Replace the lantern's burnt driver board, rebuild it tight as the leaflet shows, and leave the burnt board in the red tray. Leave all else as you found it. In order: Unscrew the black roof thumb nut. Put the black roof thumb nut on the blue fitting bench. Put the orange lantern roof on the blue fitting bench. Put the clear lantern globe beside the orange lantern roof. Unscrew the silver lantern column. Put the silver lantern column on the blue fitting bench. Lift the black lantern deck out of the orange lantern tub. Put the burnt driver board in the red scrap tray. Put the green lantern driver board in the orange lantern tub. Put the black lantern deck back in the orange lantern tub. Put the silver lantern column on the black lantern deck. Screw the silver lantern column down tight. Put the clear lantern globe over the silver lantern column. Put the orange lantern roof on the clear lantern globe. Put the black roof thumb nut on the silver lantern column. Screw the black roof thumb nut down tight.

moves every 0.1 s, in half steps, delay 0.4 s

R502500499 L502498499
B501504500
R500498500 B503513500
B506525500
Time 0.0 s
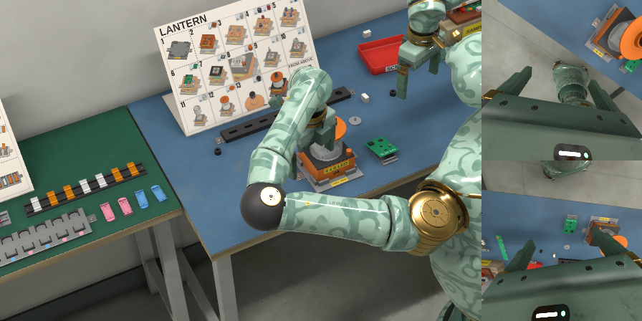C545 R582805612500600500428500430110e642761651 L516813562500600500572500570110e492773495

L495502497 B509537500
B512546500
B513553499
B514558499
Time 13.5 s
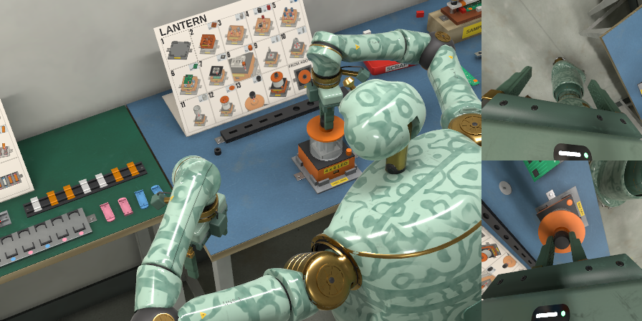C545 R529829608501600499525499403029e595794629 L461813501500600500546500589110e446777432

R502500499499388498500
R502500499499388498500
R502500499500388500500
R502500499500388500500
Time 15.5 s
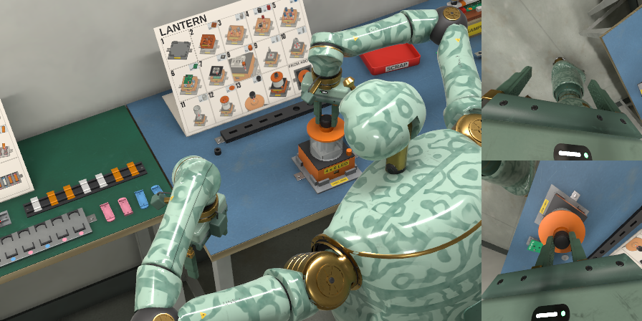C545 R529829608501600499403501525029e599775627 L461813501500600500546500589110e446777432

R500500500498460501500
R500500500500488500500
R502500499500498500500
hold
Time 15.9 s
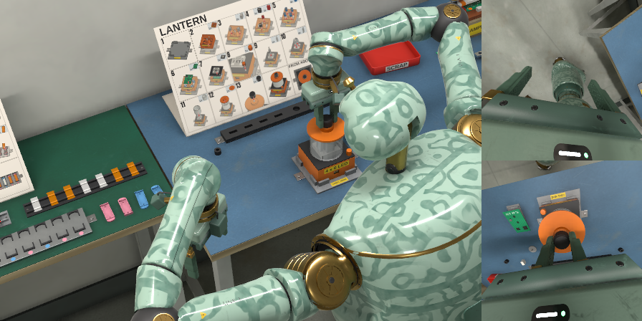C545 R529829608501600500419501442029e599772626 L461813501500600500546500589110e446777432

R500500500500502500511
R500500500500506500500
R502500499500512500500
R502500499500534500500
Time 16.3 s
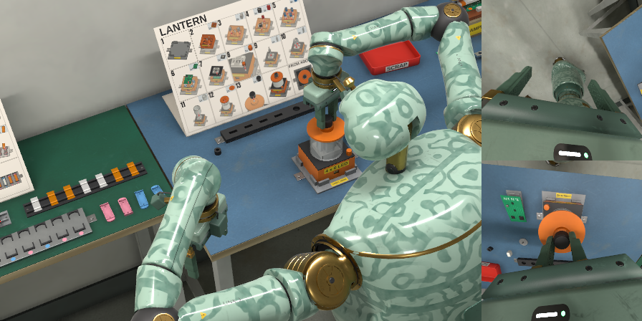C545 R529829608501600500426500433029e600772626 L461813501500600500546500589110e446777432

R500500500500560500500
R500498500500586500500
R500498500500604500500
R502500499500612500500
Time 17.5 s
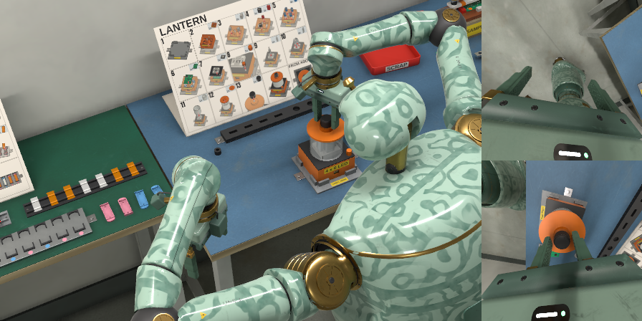C545 R529829608501600499429501571040e599777627 L461813501500600500546500589110e446777432

R500500500500614500500
R500500500501614502500
R502500499502614499500
R502498499502614499500
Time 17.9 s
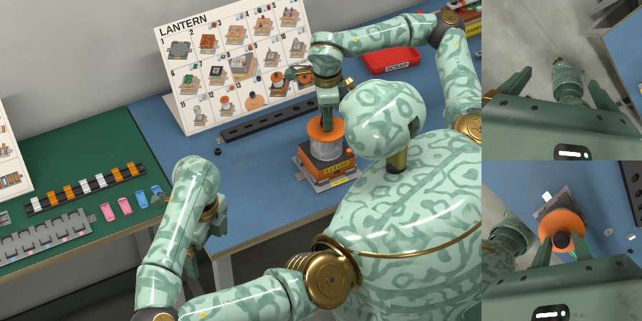C545 R529828608501600499508501600040e599779628 L461813501500600500546500589110e446777432

R500498500500612500500
R500500500500612500500
R502500499502612499500
R502500499502612499500
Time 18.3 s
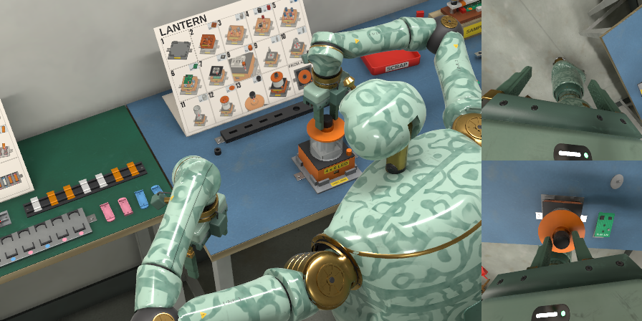C545 R529829608501600499587499549040e598784629 L461813501500600500546500589110e446777432

R502500499500614500500
R500498500500612500500
R500498500502608499500
R500500500502594499500
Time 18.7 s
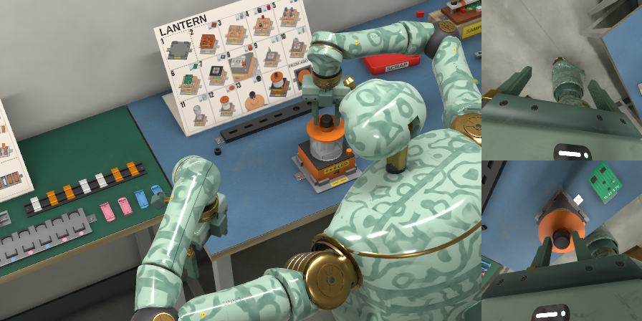C545 R529829608501600500594499466040e597788629 L461813501500600500546500589110e446777432

R502500499500570500486
R502498499500536500500
R502498499500500500500
R500500500500466500500
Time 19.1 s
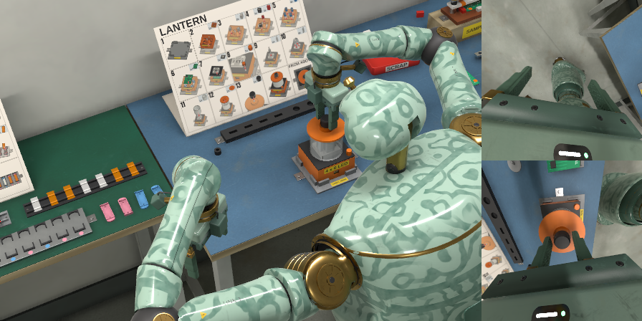C545 R529828608501600499545499411040e596792629 L461813501500600500546500589110e446777432

R500500500500440500500
R500500500500416500500
R502500499500396500500
R502500499498388501500
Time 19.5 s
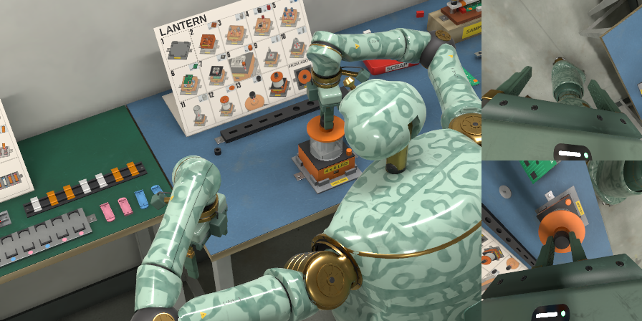C545 R529828608501600499521499402029e596793629 L461813501500600500546500589110e446777432

R502500499498388501500
R502500499500386500500
R502500499500386500500
R502500499500388500500
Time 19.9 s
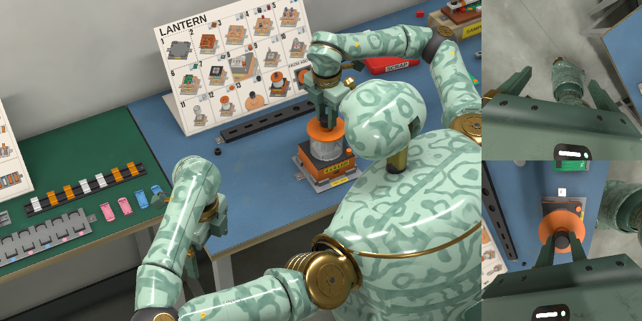C545 R529828608501600500571499429029e596790629 L461813501500600500546500589110e446777432

R502500499500386500500
R502500499500386500500
R502500499499388498500
R502500499499386498500
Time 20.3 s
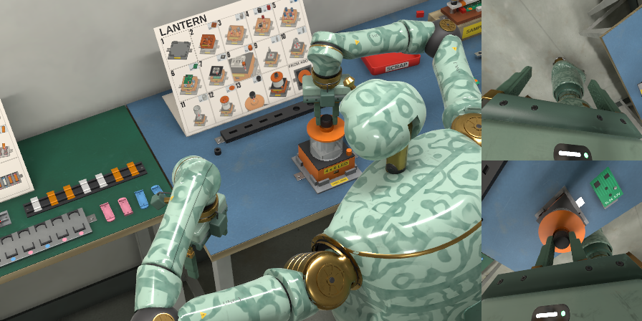C545 R529828608501600500600499508029e598785629 L461813501500600500546500589110e446777432

R502500499498386501500
R502500499498386501500
R502500499498386501500
R502500499498388501500
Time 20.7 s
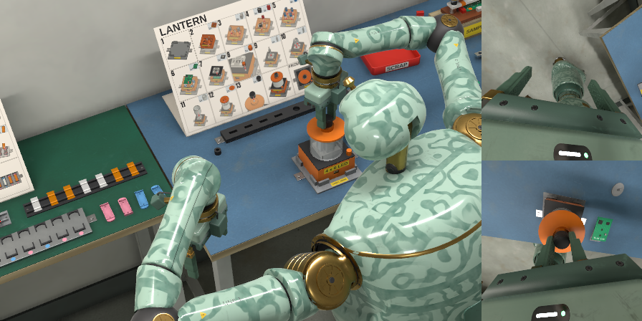C545 R529828608501600500559500581029e598781628 L461813501500600500546500589110e446777432

R502500499497386500500
R502500499499386498500
R502500499500386500500
R502500499497388500500
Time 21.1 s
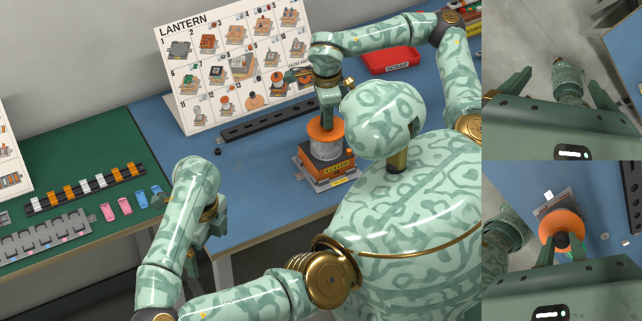C545 R529828608500600500466500594029e599777627 L461813501500600500546500589110e446777432

R502500499499386498500
R502500499500388500500
R502502499500388500500
R502502499500406500500
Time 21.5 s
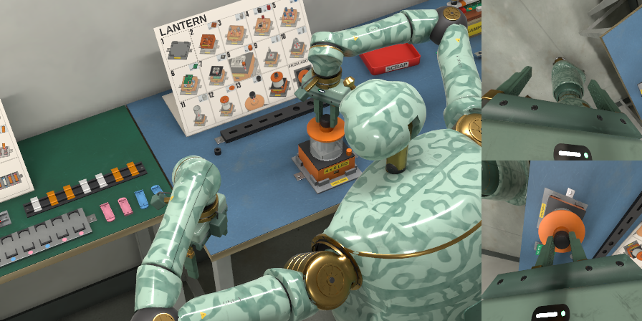C545 R529828608500600500406500535029e599774626 L461813501500600500546500589110e446777432

R500502500499428498500
R500502500499460498500
R502502499500486500500
hold
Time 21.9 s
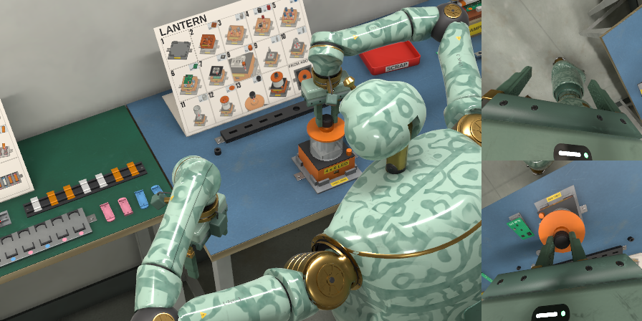C545 R529828608501600500407500462029e600772626 L461813501500600500546500589110e446777432

hold
R500500500500500500500
hold
hold
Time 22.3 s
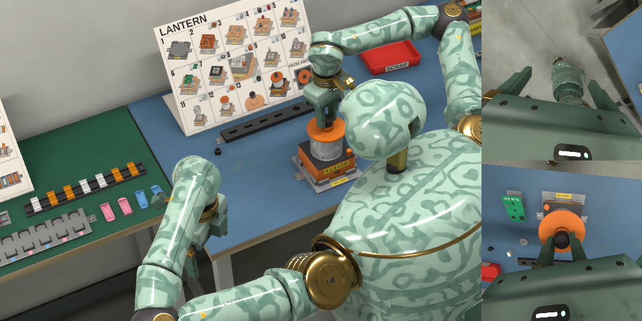C545 R529828608501600500426500432029e600771626 L461813501500600500546500589110e446777432

hold
R500500500500506500511
R499502498500514500500
R500502497500536500500
R502498499500560500500
R503498500500586500500
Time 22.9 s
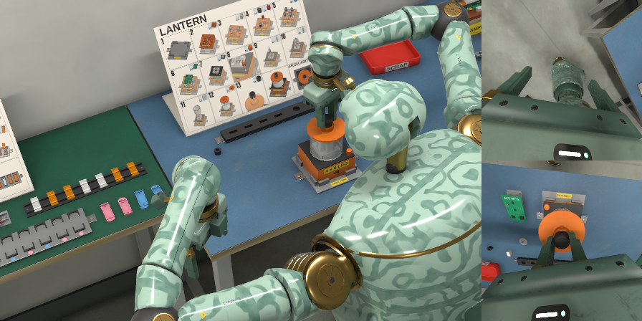C545 R529828608501600500426500433029e599771626 L461813501500600500546500589110e446777432

R500498500500606500500
R500498500500612500500
R500500500502614499500
R502500499502612499500
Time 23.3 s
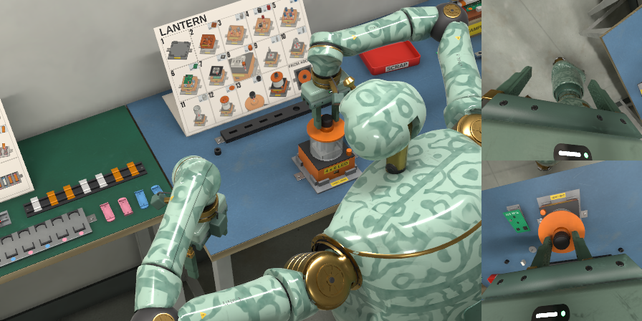C545 R529828608501600499404501471040e599773626 L461813501500600500546500589110e446777432

R502500499503614500500
R502498499501614502500
R500498500500612500500
R500500500500614500500
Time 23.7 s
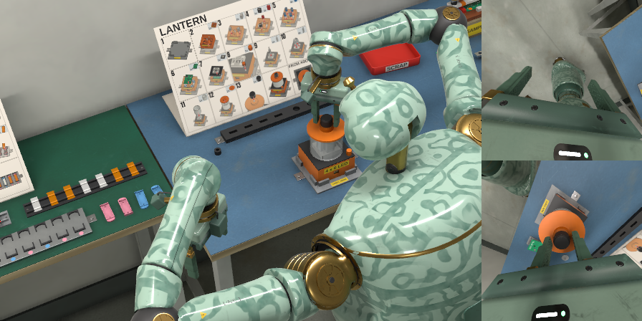C545 R529828608501600499410502544040e599775627 L461813501500600500546500589110e446777432

R500500500502612499500
R502498499502614499500
R502498499500612500500
R502500499501612502500
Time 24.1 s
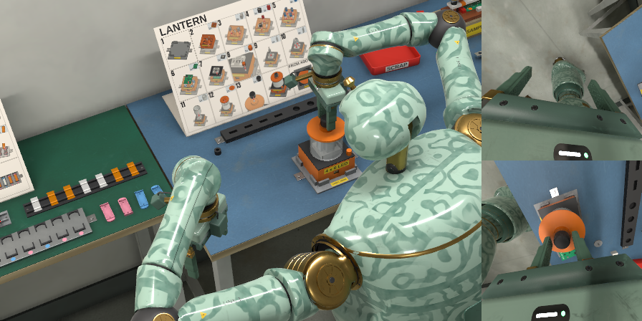C545 R529828608501600499486501599040e599779628 L461813501500600500546500589110e446777432

R500500500502612499500
R500500500502614499500
R500498500500612500500
R502498499500614500500
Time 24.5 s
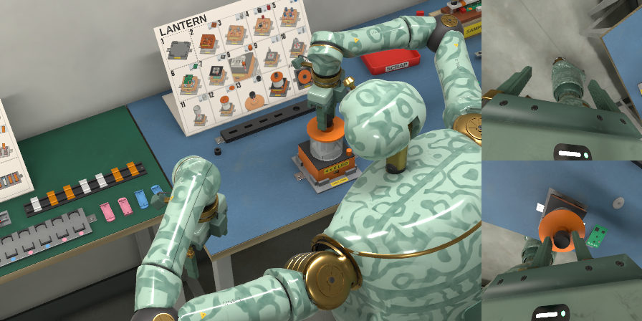C545 R529828608501600499566500575040e598782628 L461813501500600500546500589110e446777432

R502500499502614499500
R500500500502612499500
R500498500500612500500
R502498499500612500500
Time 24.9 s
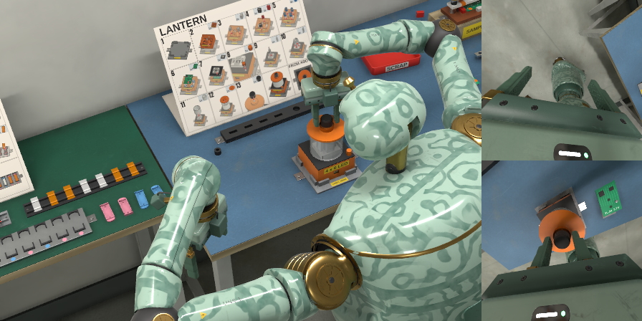C545 R529828608501600499600499508040e598785629 L461813501500600500546500589110e446777432

R502500499502610499500
R502500499502594499500
R502500499500570500486
R502500499500536500500
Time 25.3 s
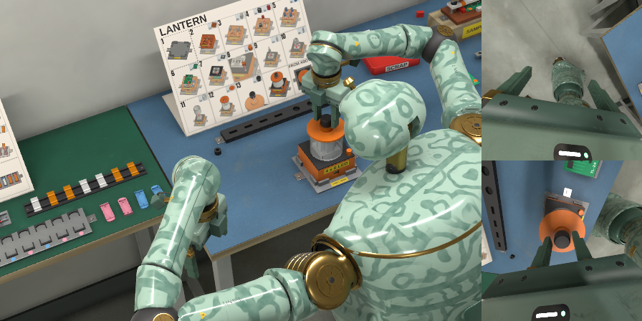C545 R529828608501600499563499422040e596791629 L461813501500600500546500589110e446777432

R500500500500500500500
R500500500500466500500
R500500500500440500500
R500500500500414500500
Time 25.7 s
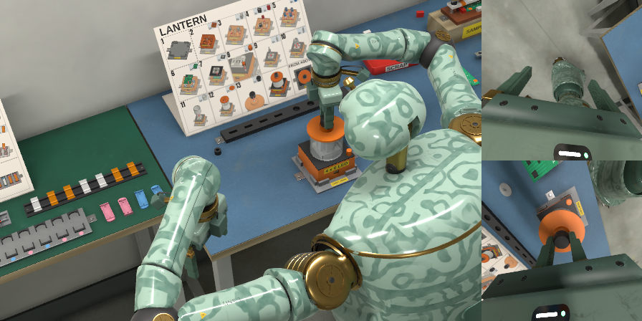C545 R529828608501600499516499401029e595794629 L461813501500600500546500589110e446777432

R500500500498396501500
R502500499498388501500
R502500499500386500500
R502500499500388500500
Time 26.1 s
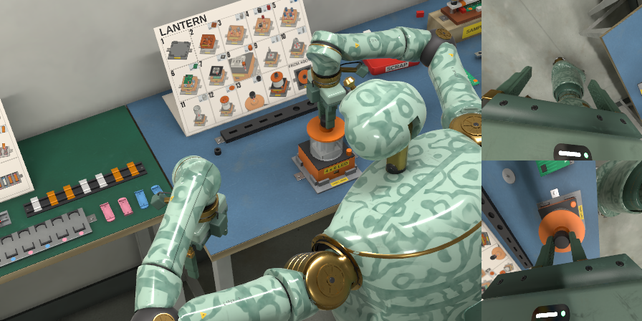C545 R529828608501600500546499411029e595792629 L461813501500600500546500589110e446777432

R502500499498388501500
R502500499500388500500
R502500499500388500500
R500500500499386498500
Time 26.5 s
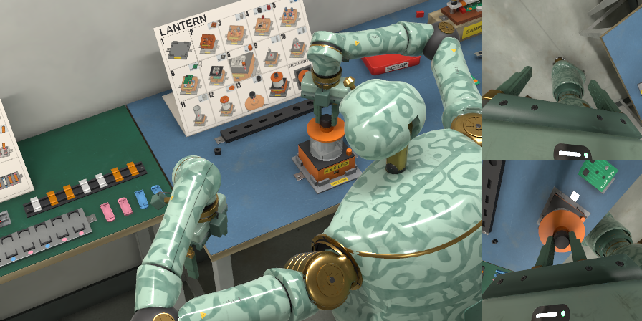C545 R529828608501600500597499476029e597787629 L461813501500600500546500589110e446777432

R500500500499388498500
R502500499498388501500
R502500499498386501500
R502500499500388500500
